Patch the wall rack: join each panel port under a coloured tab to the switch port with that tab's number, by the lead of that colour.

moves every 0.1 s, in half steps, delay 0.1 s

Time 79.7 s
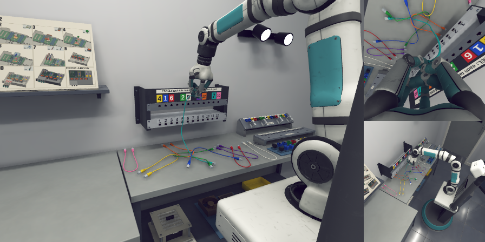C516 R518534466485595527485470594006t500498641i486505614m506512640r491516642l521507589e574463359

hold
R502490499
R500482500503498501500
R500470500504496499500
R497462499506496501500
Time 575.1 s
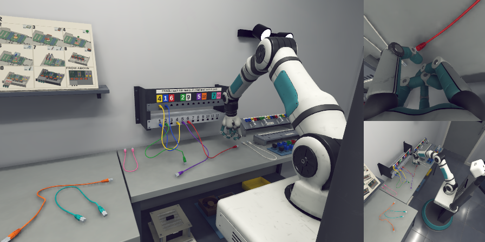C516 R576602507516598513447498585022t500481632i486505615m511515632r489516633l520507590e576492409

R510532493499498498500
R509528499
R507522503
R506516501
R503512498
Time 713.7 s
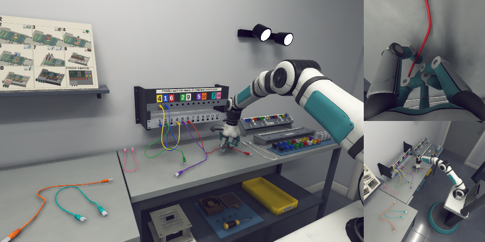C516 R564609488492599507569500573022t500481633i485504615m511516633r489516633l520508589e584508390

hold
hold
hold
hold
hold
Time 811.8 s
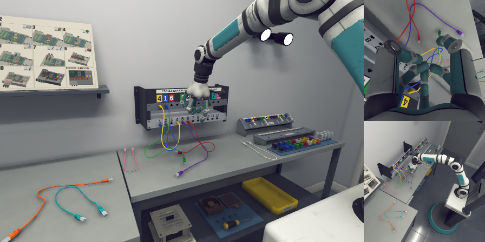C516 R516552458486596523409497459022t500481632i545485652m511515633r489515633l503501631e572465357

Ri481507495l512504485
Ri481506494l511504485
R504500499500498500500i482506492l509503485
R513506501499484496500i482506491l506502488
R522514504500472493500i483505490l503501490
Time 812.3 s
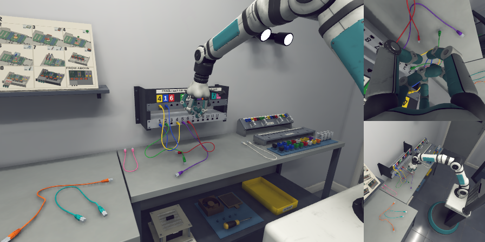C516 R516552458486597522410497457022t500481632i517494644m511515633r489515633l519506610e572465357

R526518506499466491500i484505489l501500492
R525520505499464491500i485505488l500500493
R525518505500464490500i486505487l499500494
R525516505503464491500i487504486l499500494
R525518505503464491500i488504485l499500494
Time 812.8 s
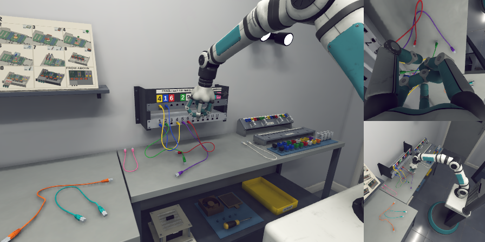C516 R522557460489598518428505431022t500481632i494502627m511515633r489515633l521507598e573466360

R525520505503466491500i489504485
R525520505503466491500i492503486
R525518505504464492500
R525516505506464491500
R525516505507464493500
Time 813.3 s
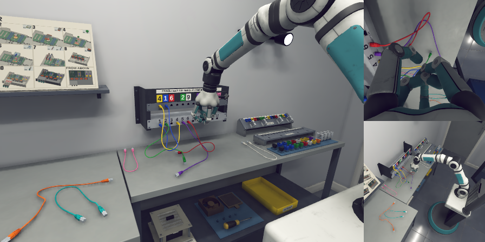C516 R528563461491598518456512411022t500481632i486505615m511515633r489516633l520507590e574467362

R525518505507464493500
R523518506506468494500
R517510503504480495500
R507502500502492499500
hold
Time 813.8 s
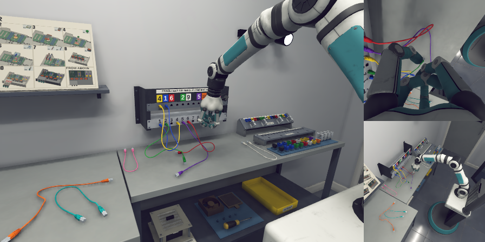C516 R533567463491598520481518404022t500481632i486505615m511515633r489516633l520507590e576467363

hold
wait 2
R506498501498526504500i498500497
R509496503495552511500
R512496504495562513500
R512496504495562513500i498501497
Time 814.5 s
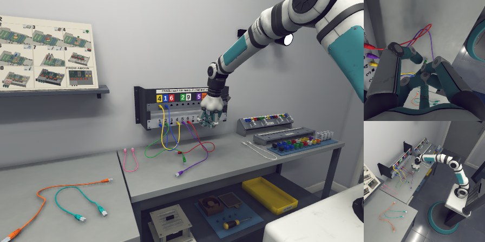C516 R534567463491598520463516409022t500481632i487504616m511515633r489516633l520507590e576467363

R511496502495562513500
R509496503495562513500
R512496504495562511500
R512496504495562511500i498501497
R512496504495562513500
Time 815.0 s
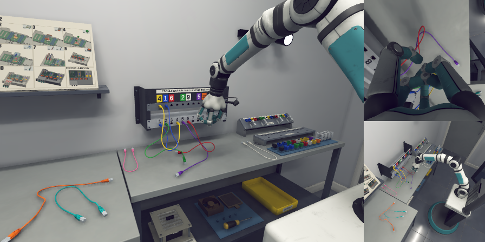C516 R536566465492598521418505443022t500481632i487504616m511515633r489516633l520507590e577467364

R512496504496562515500
R511496502496562512500
R509496503496560512500
R509496503496560512500
R512496504495562513500
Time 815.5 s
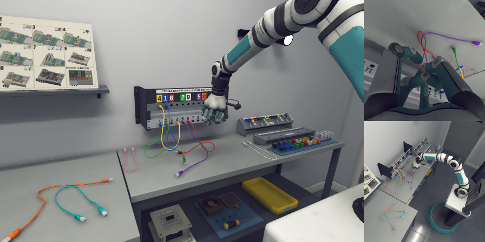C516 R538566466492597521401494492022t500481632i487504616m511515633r489516633l520507590e577467364

R512496504495562513500
R511496505495562513500
R511496505496562512500
R511496505497562514500
R511496502497562514500
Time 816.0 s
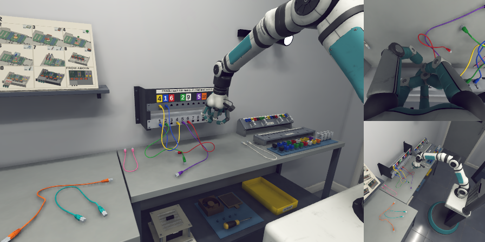C516 R540565467493598521413483547022t500481632i487504616m511515633r489516633l520507590e578468365

R511496502496562512500
R509498503493562512500
R507504507493562512500
R501520512490560507500
R492538517485556503500
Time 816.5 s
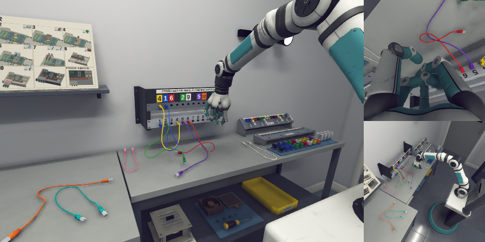C516 R543565469493598521456479587022t500481632i487504616m511515633r489516633l520507590e579468366

R485552520481546501500
R483556521480538499500
R485554517482530498500
R487548513484524498500
R493538507488514501500
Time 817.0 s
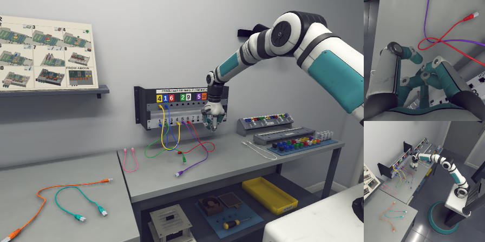C516 R539579474500600505500495600022t500481632i487504616m511515633r489516633l520507590e573484379

R498530504494508502500
R501524502
R502522499
R502520499
R502520499
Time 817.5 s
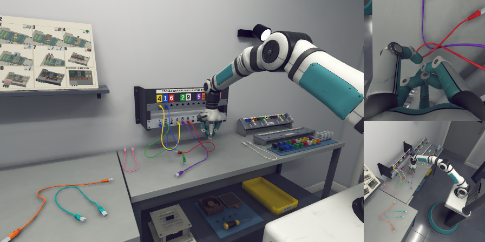C516 R538587475500600500508500600022t500481632i487504616m511515633r489516633l520507590e571492384

R502520499
R502520499
R502520496
R502520496
R502512499
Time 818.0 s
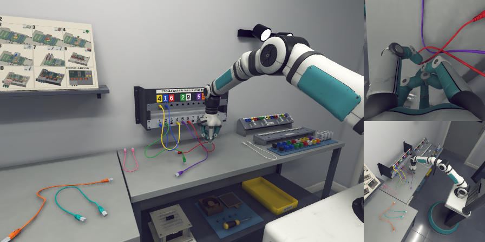C516 R538593475500600500508500600022t500481632i487504616m511515633r489516633l520507590e571494385

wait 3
Rt500502501m499499500r501499500
hold
Rt500502501r501499500
Rt500502501m499499500r501499500
Rm499499500r501499500
Rt500502501r501499500
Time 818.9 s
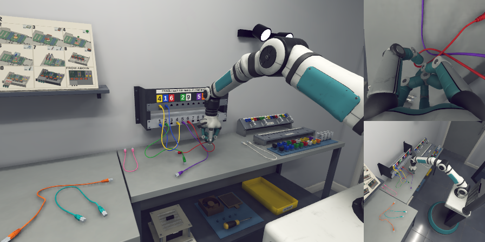C516 R538595475500600500508500600018t500484634i487504616m510514633r490514633l520507590e571495386

Rt500502501m499499500r501499500
Rm499499500r501499500
Rt500502501m499499500r501499500
Rm499499500r500499500
Rt500502501m499499500r500499500
Rm499499500r501499500
Rt500503502i497501495m499498500r501498500
Rt500505499m499498500r501498500
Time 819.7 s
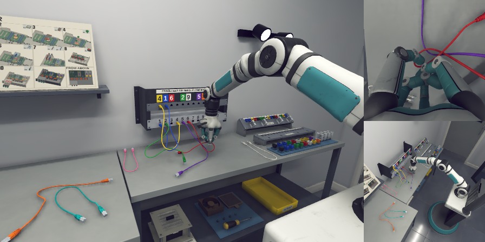C516 R538595475500600500508500600012t500487636i487504616m508512633r491512633l520507590e571495386

Rt500507497m499498500r501498500
Rt500507496m499498500r501498500
Rt500507496m499498500r502498500
Rt500507496
Rm498498500
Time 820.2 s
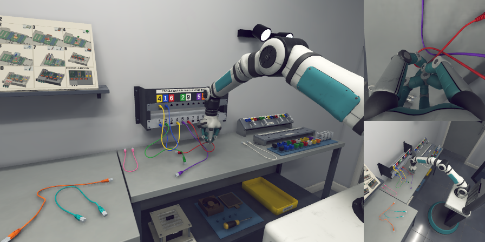C516 R538595475500600500508500600004t500495635i487504616m507510634r492510634l520507590e571495386

Rt500507496r502498500
hold
Rm499498500r501498500
Rt500507496r501498500
Rm499498500
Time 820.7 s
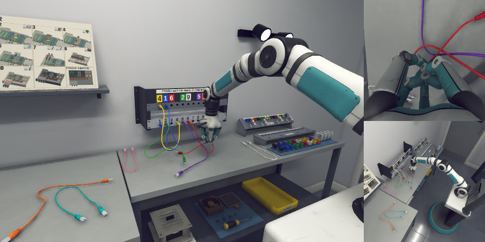C516 R538595475500600500508500600003t500496636i487504616m507510635r493510635l520507590e571495386

R502494499r501498500
R503490498t500507496m499498500r501498500
R502482496
R502474492503498501500m499497500r501498500
R500464486506496501500t500507496
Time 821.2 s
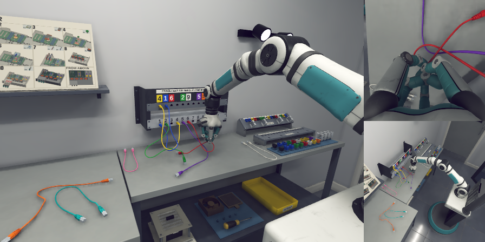C516 R538593475500600500508500600003t500498637i487504616m507511637r493511637l520507590e571494385

R498454479508492502500m499497500r501497500
R498444475512490504500
R499438470515488504500t500507495m499497500r501497500
R500434464517482503500t500507495
R503432464516476502500r501497500
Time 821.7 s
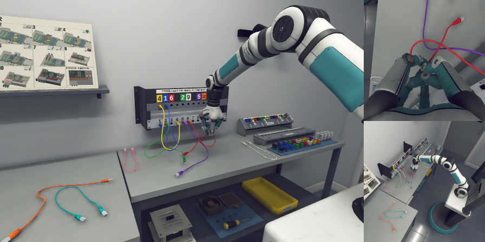C516 R537579469497599511499489599003t500498639i487504616m507511638r493511638l520507590e573480376

R505432472514468500500t500507495m499497500
R510432479513462498500
R517434486511454495500t500507495r501497500
R522436493510448490500m499497500
R525442498509444489500t500507495
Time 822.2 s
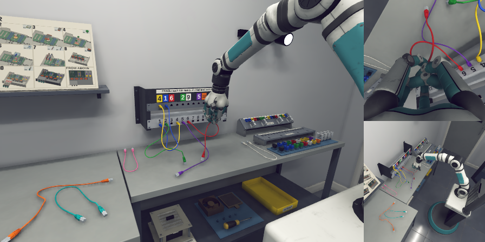C516 R539562463493597521465477591002t500498640i487504616m506511639r493511640l520507590e578466362

R526450499507442488500r501498500
R528462503505440487500t500508495m499497500
R528470505506440484500
R529482507506442484500r501498500
R529490507506442484500t500508495m499497500
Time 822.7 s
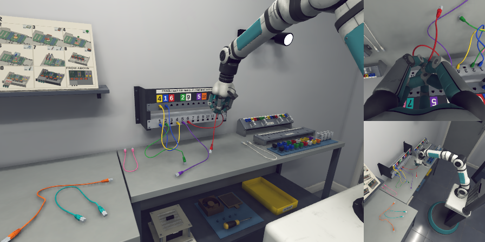C516 R546551464492597524421480557002t500498641i487504616m506510641r493511641l520507590e582462357

R532498508503440483500
R532502508503440483500r501498500
R530504509506442484500t500508495m499497500
R529504507506442484500
R529502507503440483500t500506496r501498500
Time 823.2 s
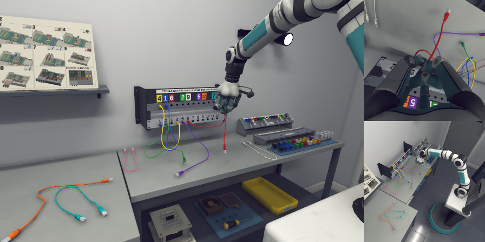C516 R553552467494597524401492507002t500498642i487504616m506510642r493511642l520507590e584462358

R530504509503440483500t500505497m499497500
R530504509503442483500
R530504509503442483500m499497500r501498500
R529502507503440483500
R529504507503440483500
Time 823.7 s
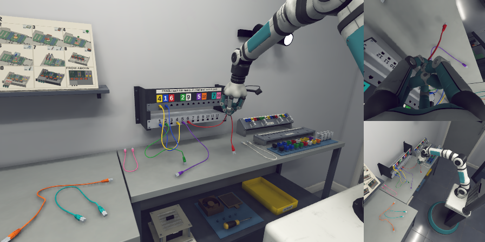C516 R561553470495597524412507453001t500500642i487504616m507511644r492511644l520507590e586462359

R532504508503440483500t500503498m498496498
R530504509503442483500
R526502506504450485500r502498500
R521502505504458488500m498496498
R517500503503468491500t500503498r502497499
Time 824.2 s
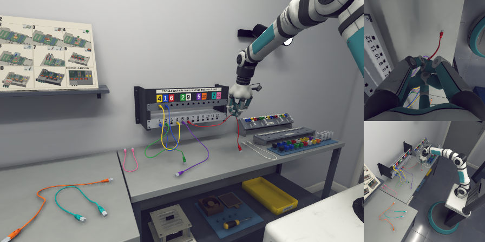C516 R568554472497597525448520417001t500500642i487504616m507510644r492511645l520507590e588463361

R511500502501476494500r503496498
R507500500501488497500
R503498498
Rt500504497r503496497
R502498499
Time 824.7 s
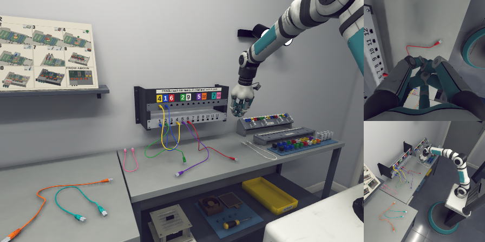C516 R570555473497597525461522411001t500500642i487504616m507510645r493510645l520507590e589463361

hold
Rt500505497
Rr503496498
hold
R501498497t500504497
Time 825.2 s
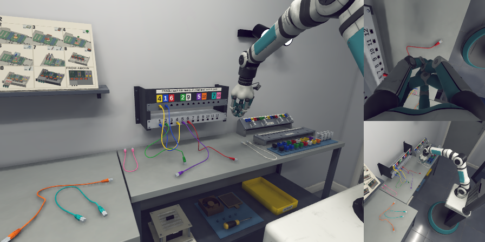C516 R570555473497597525461522411001t500501642i487504616m507510645r492510645l520507590e589463361

R501498497500498500500
hold
Rr503496497
hold
hold
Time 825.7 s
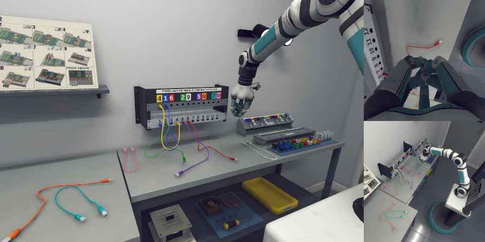C516 R570555473497597525462522410001t500500642i487504616m507510645r493510645l520507590e589463361

hold
hold
R499498498
hold
hold
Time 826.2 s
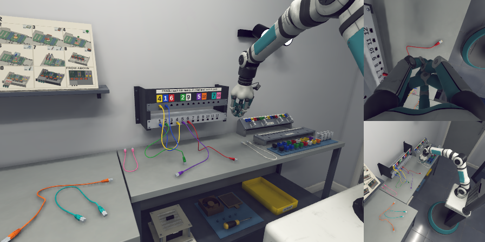C516 R570555473497597525462522410001t500500642i487504616m507510645r493510645l520507590e588463361

hold
hold
R500504500499526506500t500496492i535489531m494492490r506492490l472491547
R501510502496552512500t500491494i597469532m498497490r502497491l412471562
R499514503497562517500t500490493i616463512m499500490r500501492l375459538
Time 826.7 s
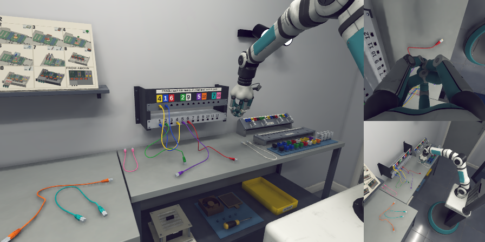C516 R569555473498597525450521416001t500495641i495500629m506507642r493508642l515505611e588463361

R499514503498562516500t500498491i609469501m502505493r498504493
R498514501498562516500t500493496i556483480m504506496r496507497
R498514501498562516500t500492497i519494488m505507498r496506496l476492486
R499514503496562515500t500494499i512497491r497504498l488496491
R499514503496560515500m502503500l491497492
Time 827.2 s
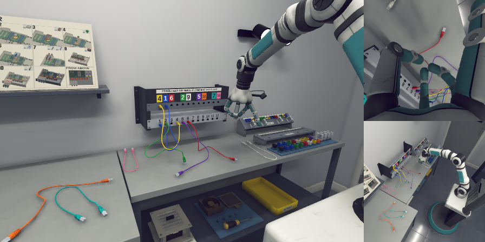C516 R569560474498597524410508457018t500483633i606465635m510513633r490514633l395466636e588465364

R499514503498560516500t500499499
R501512502500562514500t500500499
R498512501497562514500
R498514501497562514500l499500499
R499514503498562516500
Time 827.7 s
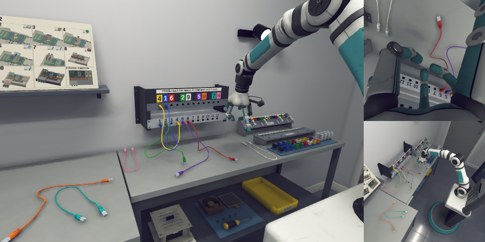C516 R568564475498597523401495513021t500481633i612464630m511515633r489515633l388463629e587467366

R499514503498562516500
R499512503497562514500
R499514503497562514500
R499514503497562514500
R499514503497562514500
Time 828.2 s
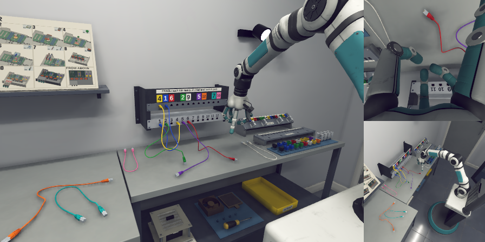C516 R567568476498598522426484565021t500481633i612464630m511515633r489515633l388463629e587469369

R498512501497562514500
R498514501497562514500
R499514503497562514500
R499514503499562513500
R501512502499562513500
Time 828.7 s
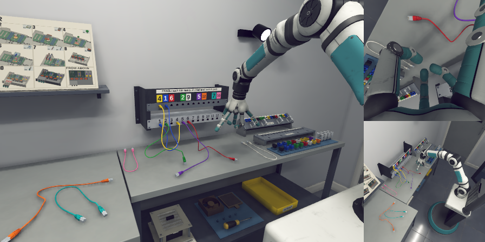C516 R567572477498598520476480595021t500481633i612464630m511515633r489515633l387463629e586472371

R500512500499558513500
R501508502500536510500
hold
R502498499500502500500
hold
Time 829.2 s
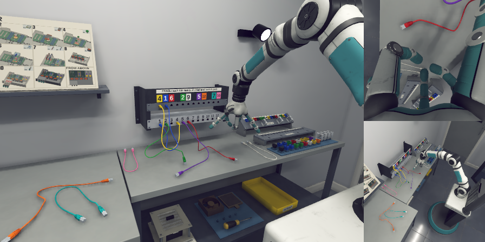C516 R567575478497598520510480597021t500481633i612464630m511515633r489515633l387463629e586473373

hold
Ri502499497l502500501
Ri493502506l512504509
Ri488504510l518506513
Ri485505511l518506512
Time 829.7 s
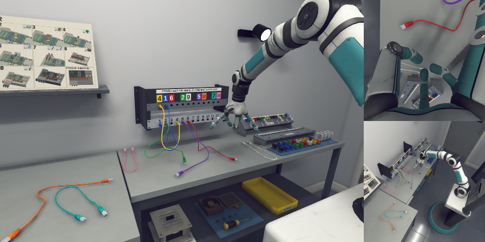C516 R567575478498598520510480597021t500481633i610464631m511515633r489515633l394465634e586473373

Ri490503507l519506510
Ri494502503l519506509
Ri496501502l520506507
Rl520507506
Rl520507504
